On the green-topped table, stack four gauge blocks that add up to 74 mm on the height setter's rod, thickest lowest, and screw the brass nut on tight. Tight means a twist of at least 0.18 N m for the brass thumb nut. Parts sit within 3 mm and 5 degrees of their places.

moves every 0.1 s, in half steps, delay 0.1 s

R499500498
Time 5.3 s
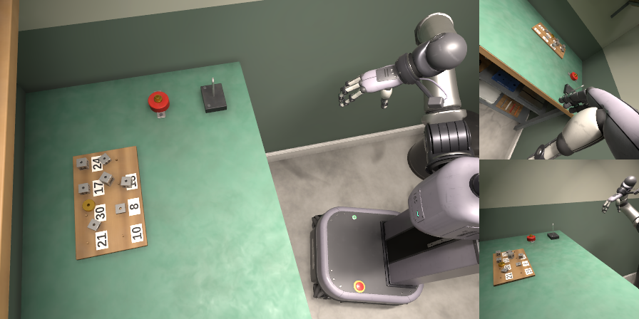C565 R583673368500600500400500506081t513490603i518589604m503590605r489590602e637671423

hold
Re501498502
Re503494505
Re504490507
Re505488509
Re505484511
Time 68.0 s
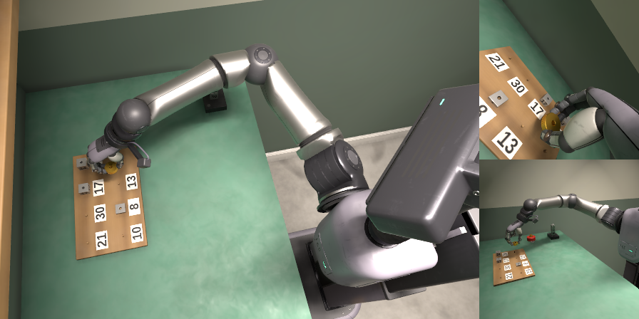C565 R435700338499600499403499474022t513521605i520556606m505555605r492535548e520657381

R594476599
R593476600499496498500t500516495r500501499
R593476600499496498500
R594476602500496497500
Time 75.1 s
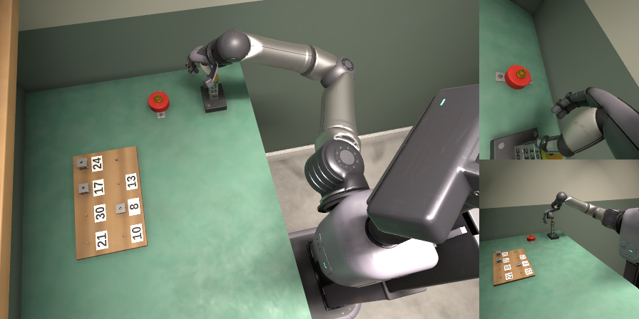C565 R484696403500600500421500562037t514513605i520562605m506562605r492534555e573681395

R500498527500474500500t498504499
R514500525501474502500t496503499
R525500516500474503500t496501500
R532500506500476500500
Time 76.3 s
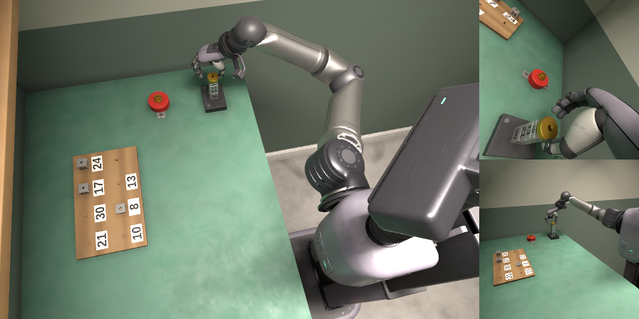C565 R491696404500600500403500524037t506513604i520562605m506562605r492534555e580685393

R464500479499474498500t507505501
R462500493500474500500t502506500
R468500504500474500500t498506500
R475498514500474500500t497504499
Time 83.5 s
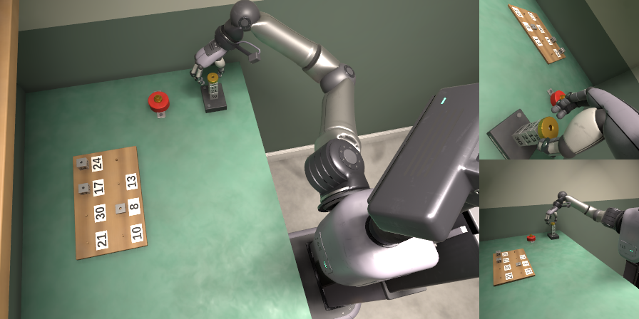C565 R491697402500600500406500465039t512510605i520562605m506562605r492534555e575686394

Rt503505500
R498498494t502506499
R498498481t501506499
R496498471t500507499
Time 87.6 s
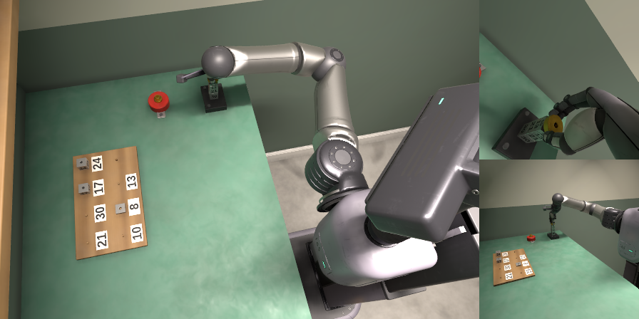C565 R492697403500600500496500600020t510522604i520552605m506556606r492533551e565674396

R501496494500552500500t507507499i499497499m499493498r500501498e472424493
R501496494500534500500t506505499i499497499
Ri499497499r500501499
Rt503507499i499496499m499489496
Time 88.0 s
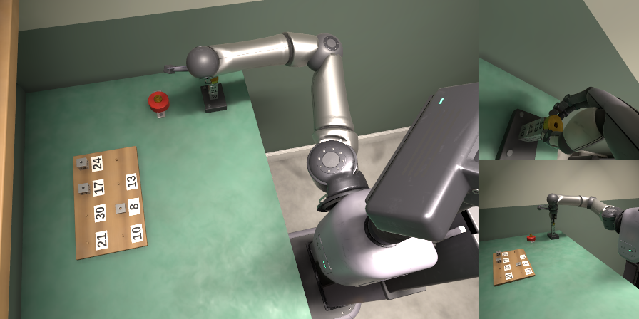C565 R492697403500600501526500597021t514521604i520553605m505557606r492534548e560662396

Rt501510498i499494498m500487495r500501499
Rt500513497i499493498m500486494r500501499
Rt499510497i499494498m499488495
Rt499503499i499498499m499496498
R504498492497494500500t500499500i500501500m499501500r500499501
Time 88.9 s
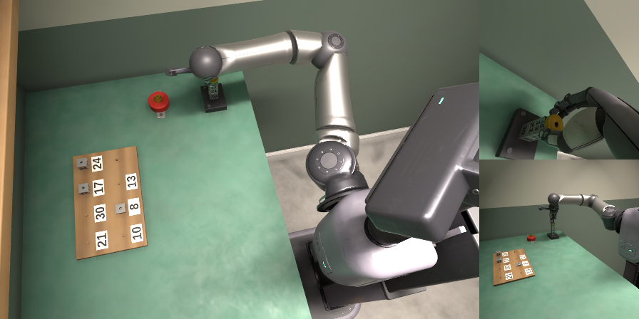C565 R492697402500600500509500600025t517520604i520556605m505560606r492535548e564659395

R500500497500346500500t496504501i499500500m500498499
R500500497500350503500i500499500
R499496498501388504500t499505499i500497499m500497499r500500502
R498496501501440504500t501518494i499490498m500490497r500500498
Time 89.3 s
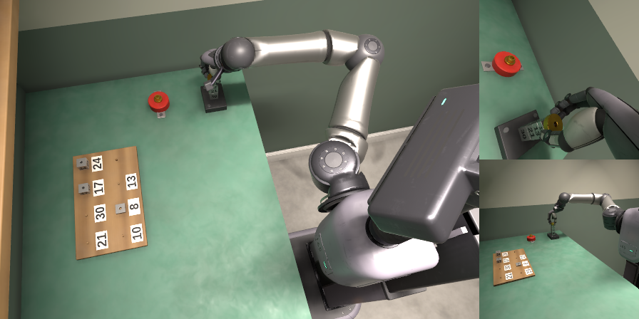C565 R492697402502600499431502573024t514521605i519557605m505559605r492534555e583659391

R498496501501514502500t502530487i498485495m499485494
R497498500500578500500
R497496500500624500500t499528489r500500498
R498496501501646502500t501525490i499488496m500487495r500500498
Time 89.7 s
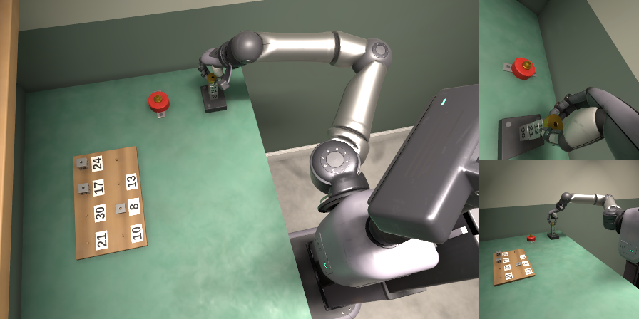C565 R492697402501600500425501566019t514524604i519554605m505557605r492534553e585660391

R501496504502656503500t504522492i499491498m500488496r500500498
R502496503503656500500t508519494i499494499m500489497r500500498
R506496501503620500500t510516495i499497499m499490497r500500498
R506496498503572498500t511512497i499499499m499492497r500500498
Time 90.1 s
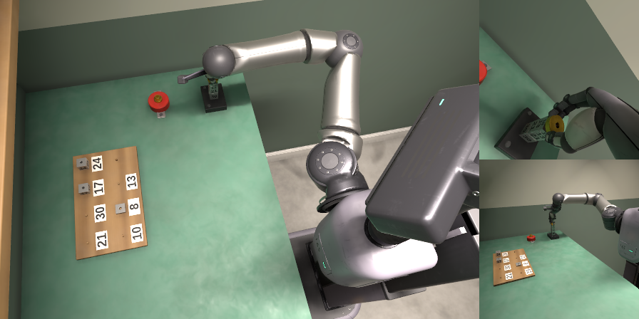C565 R491697402500600499486501599019t506524604i520551604m506558605r492534551e567659395

Rt511508498i499501500m498493498r500500498
R510496497t509507499i499502501r500501498
Rt502507498i499500500m498489496
Rt501511497i499496499m499487495
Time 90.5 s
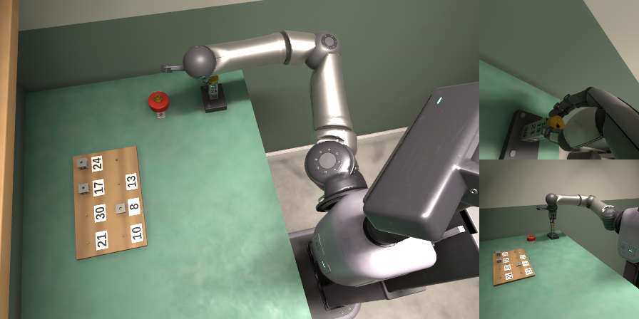C565 R491697403500600500527500596017t516526604i520552605m506560606r492534549e559661395

Rt500507498i499497499m499492497
Rt500501500i500500501m500499500
R509498496497498500500t500498500i500502500m500502500
R509498496497490500500t500497500i500503500m500503500
R508490497499486498500t500496500i500504500m500503500
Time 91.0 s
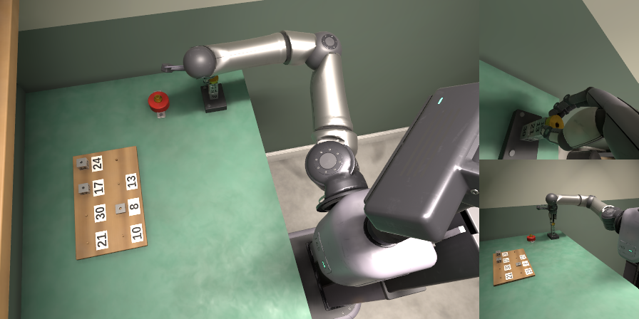C565 R491697402500600500527500596020t516525604i520553605m506562606r492535548e559661395

R508472497t499493500i500509500m500505500r500499502
R504450499500488500500t498489501i500515500m499508500r500499504e506490498
R497432502500476500500t497490500i499513499m499504499r500499505
R489422508500464500500i499507500r500500505
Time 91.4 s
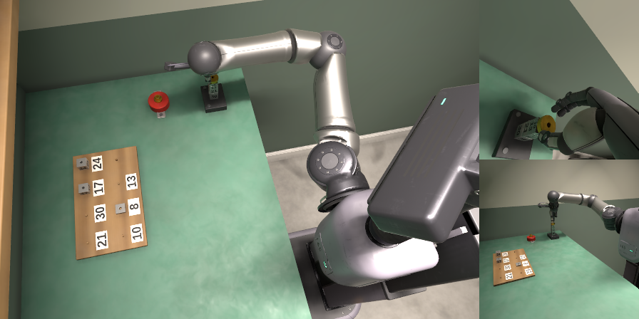C565 R492692402500600500520500598038t515516604i521565605m506568606r492534551e561661395

R480418517500456500500t498496500i499501500
R477422522500456500500r500500502
R476434525500462500500i500499500r500500501
R480450520500472500500
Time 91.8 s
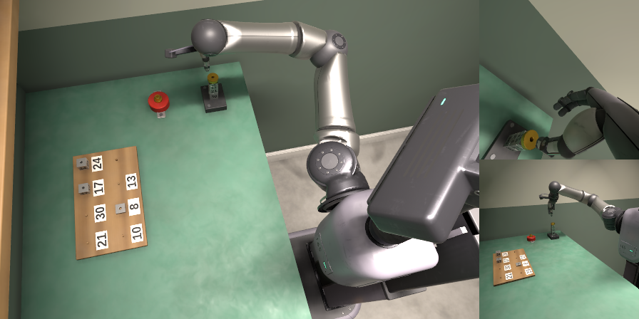C565 R489679405500600500497500600045t513510604i520569605m505568605r492534555e561659395

R487470512
Ri500499500
hold
hold
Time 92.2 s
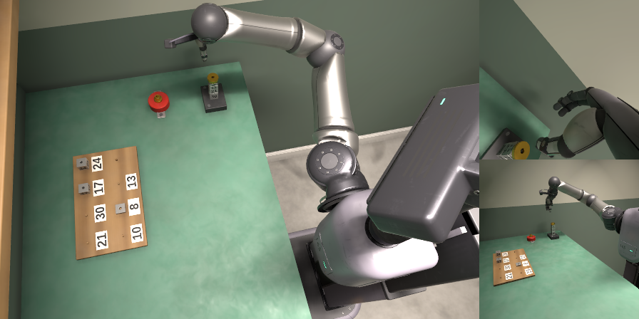C565 R487675408500600500487500599045t513510605i520568605m505568605r492534555e560660395

hold
hold
hold
hold
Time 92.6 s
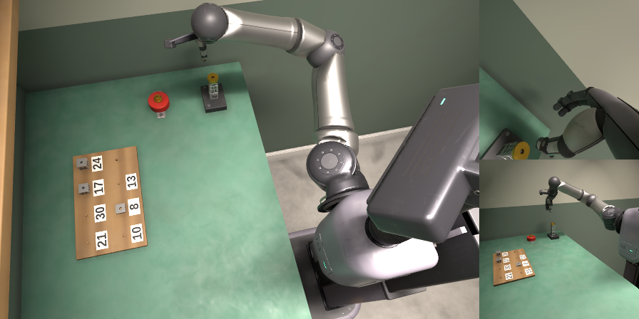C565 R487675408500600500487500599045t513510605i520568605m505568605r492534555e560660395

hold
hold
hold
hold
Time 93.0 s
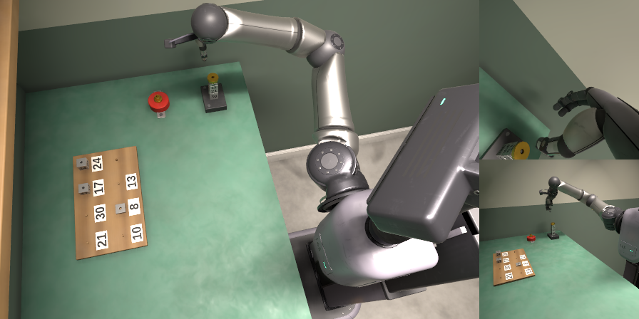C565 R487675408500600500487500599045t513510605i520568605m505568605r492534555e560660395

done
